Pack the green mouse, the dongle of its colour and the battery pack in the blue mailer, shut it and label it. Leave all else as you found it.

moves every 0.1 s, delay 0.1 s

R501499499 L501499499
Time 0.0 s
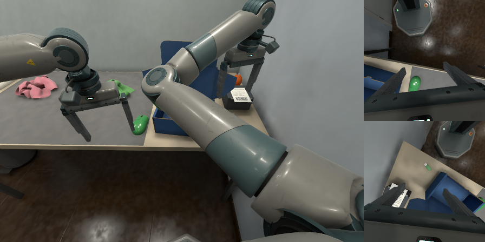C545 R552588377500600500405500468128e488556336 L440596330500600500405500467128e367532288

R501497499 L501497499
R501493499e500494500 L501493499e500495501
R501486499e500487500 L501485499e500488501
R501478499e500479500 L501477499e500479501
R501471498e501474501 L501471498e500474501
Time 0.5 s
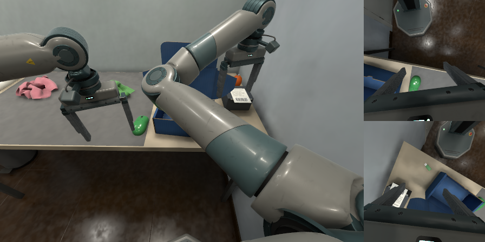C545 R552588377500600500405500468128e488555336 L440596330500600500405500467128e367531287

R501465498e501469501 L500465499e501470500
R501466499e501471501 L500467499e501472500
R501472499e501475501 L500471499e501476501
R500475499e501477500 L501475499e500477501
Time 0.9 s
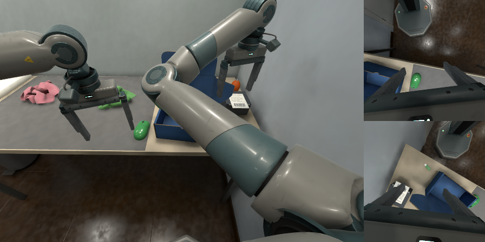C545 R552586377500600500405500467128e488555337 L440594330500600500405500467128e367531287

R500473499e500475500 L501473499e501475501
R501474499e500475500 L501474499e501476501
R501475499e501477500 L501475499e501478501
R501478499e501480500 L501478499e500480501
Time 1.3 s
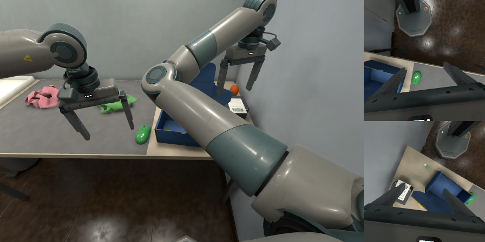C545 R552586377500600500405500468128e488554337 L440594330500600500405500467128e367530287

R501477499e501479500 L501477499e500479501
R501476499e501477500 L501476499e500478501
R501474499e501476500 L501474499e500477501
R501475499e500476500 L501475499e500477501
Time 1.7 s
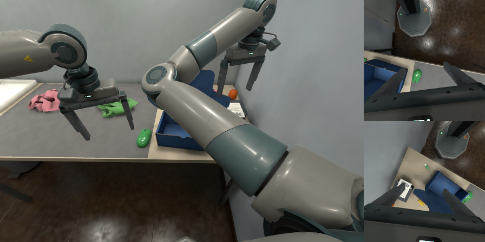C545 R552586377500600500405500467128e488554336 L440595330500600500405500467128e367530287

R501478499e500479500 L501478499e500479501
R501485499e500485500 L501485499e500485502
hold
hold
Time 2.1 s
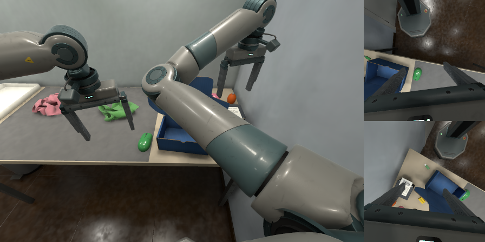C545 R552588377500600500405500467128e488556337 L440596330500600500405500467128e367531288

hold
hold
hold
hold
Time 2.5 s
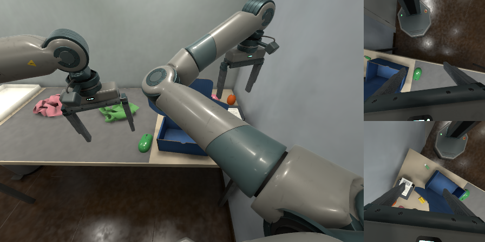C545 R552588377500600500405500467128e488557336 L440597330500600500405500467128e367532288

R501499498 B500501499
B502505494
B504512486
L499499499 B507520476
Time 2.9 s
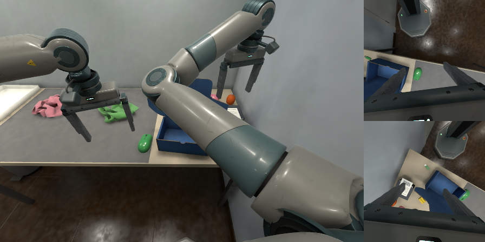C545 R552588377500600500405500468128e487557337 L440596330500600500405500467128e366532288

B509527467
B511534459
B514540452
B517546445
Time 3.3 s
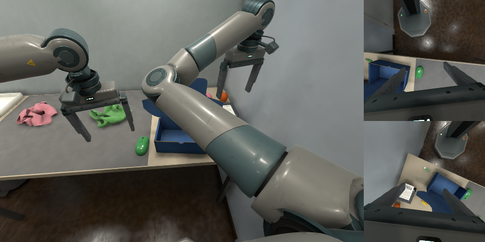C545 R552588377500600500405500467128e487557336 L440597330500600500405500467128e366532288

B519551438
B520555432
B523559426
B525563422
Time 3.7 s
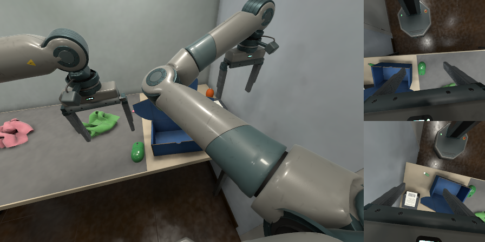C545 R552588377500600500405500467128e487557337 L440597330500600500405500467128e366532288

B526566418
B526568416
B527569415
B527570414
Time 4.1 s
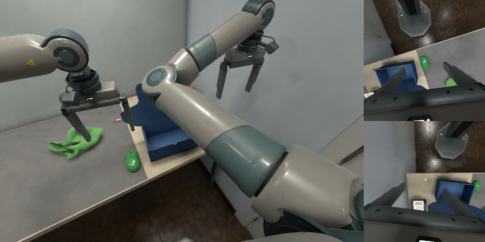C545 R552588377500600500405500467128e488557337 L440597330500600500405500467128e367532288

B528570414
B527569415
B526567417
B525564420
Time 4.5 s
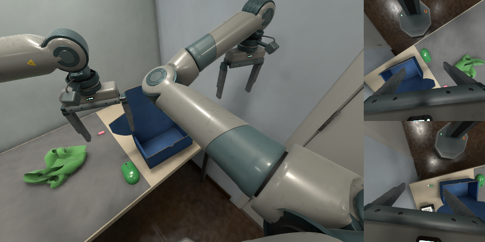C545 R552588377500600500405500467128e488557337 L440597330500600500405500467128e367532288

B524561424
B522558429
B520554434
B518548441
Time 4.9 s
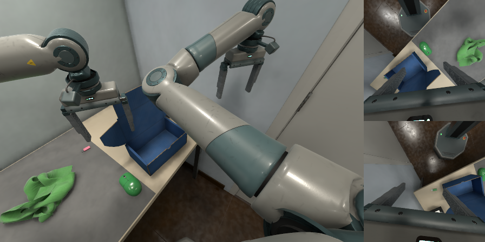C545 R553588377500600500405500468128e488557336 L440597330500600500405500467128e368532285

B515542448
B512536455
B510530463
B508523472
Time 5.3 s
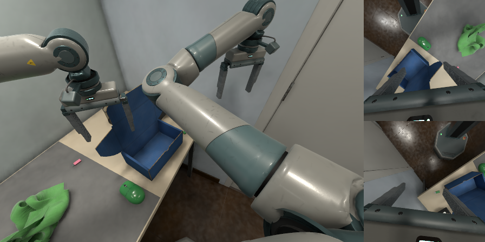C545 R553588377500600500405500468128e488557336 L440597330500600500405500467128e367532288

B505516481
B503509489
hold
hold
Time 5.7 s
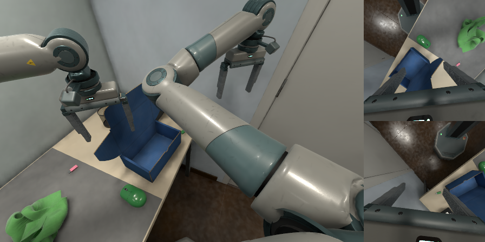C545 R553588377500600500405500468128e488557336 L440597330500600500405500467128e367532288

hold
hold
hold
hold
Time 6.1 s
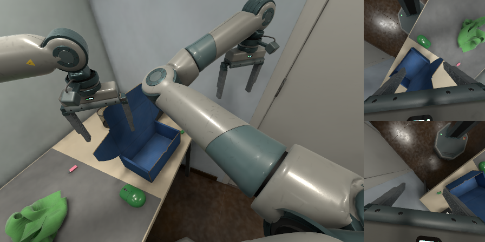C545 R552588377500600500405500467128e487557336 L440596330500600500405500467128e366532287

R513488489497497497500e501485501 L497491503501496499500e501503501
R526477479495494494500e501468500 L495482507502491498500e499492496
R539465469492490491500e503458501 L493474512502487498500e497488493
R544460464490489489473e507466503 L491472513502485497460
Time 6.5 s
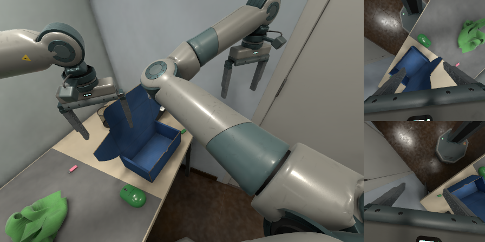C545 R559582371505600495408503462128e488548336 L438592332502600501408502460128e366530286

R547457461488488487500e510475505 L490472515502485497460
R546456460487488487500 L489473517502484497460
R544455459486487487500 L487475519503484497475
R542454457485488487500 L486478521502484497500
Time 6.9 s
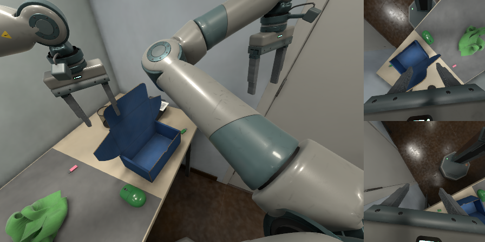C545 R574568359521596483415510448101e491540338 L434583339505600504418506443065e365526284

R539453455484488486500 L485482522502485497500
R535452453483489486500 L485486524502485497500
R529452452481490487500e497491496 L484493526502485497500
R524452451480491488500e499499499 L484500527502484496500
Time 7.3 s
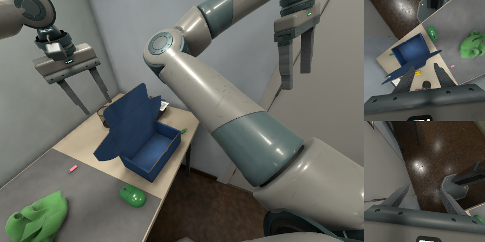C545 R586552343538587470425511435101e492535338 L429578347508599507430511429065e364525283

R516452451479493489500e504516506 L485508526502484496500
R508452450478495490500e510533513 L487514525502484496500
R497454449477498491500e514543516 L489518524502485496500
R486456448477501493500e515544515 L490521524502485496500
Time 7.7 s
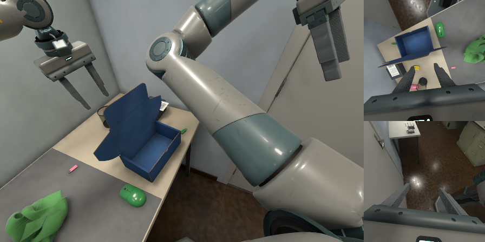C545 R590536327551572453431502428101e494542341 L424582356512599510445515418065e364529284

R473460449477505495500e518546515 L491522522501485496500
R462464450477508497500e515543511 L492524520501485496500
R452469454478511500500e513538508 L493524519501485496500
R445473458479514502500e512534506 L494526518501485496500
